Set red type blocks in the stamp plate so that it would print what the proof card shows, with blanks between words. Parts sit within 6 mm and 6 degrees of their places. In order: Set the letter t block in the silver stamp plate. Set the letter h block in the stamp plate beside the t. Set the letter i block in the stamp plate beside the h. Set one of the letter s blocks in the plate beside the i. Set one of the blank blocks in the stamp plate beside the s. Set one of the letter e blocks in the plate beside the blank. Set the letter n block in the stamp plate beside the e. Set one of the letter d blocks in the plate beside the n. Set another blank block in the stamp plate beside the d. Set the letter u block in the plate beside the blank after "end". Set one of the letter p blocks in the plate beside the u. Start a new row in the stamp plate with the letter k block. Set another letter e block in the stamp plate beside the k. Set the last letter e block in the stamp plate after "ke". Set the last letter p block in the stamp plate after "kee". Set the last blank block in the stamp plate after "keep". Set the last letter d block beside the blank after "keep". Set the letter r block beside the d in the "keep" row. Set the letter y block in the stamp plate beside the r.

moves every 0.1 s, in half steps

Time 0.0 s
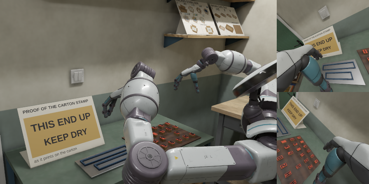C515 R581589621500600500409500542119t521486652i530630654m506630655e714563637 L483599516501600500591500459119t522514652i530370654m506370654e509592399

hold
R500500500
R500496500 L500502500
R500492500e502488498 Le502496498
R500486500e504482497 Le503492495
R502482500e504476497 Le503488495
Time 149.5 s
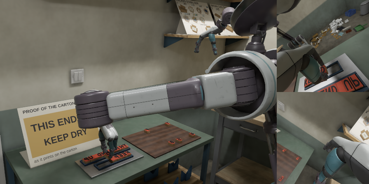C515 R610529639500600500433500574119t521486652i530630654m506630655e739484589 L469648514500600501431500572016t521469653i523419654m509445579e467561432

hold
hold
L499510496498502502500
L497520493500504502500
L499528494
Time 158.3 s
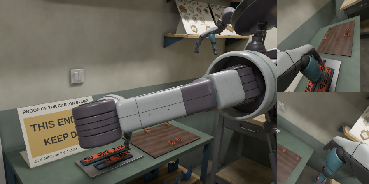C515 R610529639500600500433500574119t521486652i530630654m506630655e739484589 L489641528501600499500499400015t522466653i523417654m509445579e478556392

L394522425500424502500
L399526430500424502500
L415530441500428502500
L434532454498438502500
L460528473498454502500
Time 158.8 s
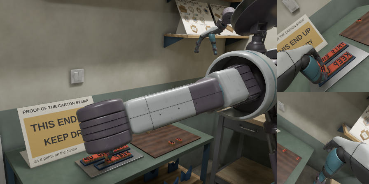C515 R610529639500600500433500574119t521486652i530630654m506630655e739484589 L467648511501600500558500418015t522466653i523417654m509445579e483553380

L479520488498470502500
L494512499498484502500
hold
L500502502
hold
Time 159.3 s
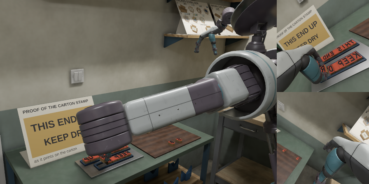C515 R610529639500600500433500574119t521486652i530630654m506630655e739484589 L464650510500600500569500427015t522466653i523417654m509445579e483555381

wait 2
L504502497500502500500
L505506495500506500500
L503518495
L500526498
L500526500
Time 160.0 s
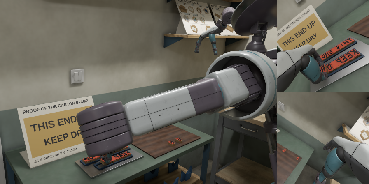C515 R610529639500600500433500574119t521486652i530630654m506630655e739484588 L465653509500600500567500426015t522466653i523417654m509445579e483555381

L500516502
L503510504
L505508505
hold
hold
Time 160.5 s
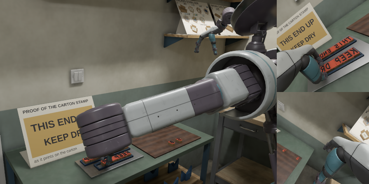C515 R610529639500600500433500574119t521486652i530630654m506630655e739484589 L465656510500600500567500426015t522466653i523416654m509445579e483557383

hold
Lt500496499i500505499
L502504500t500499500i500500501
Lt500501500i500499500
L500502500
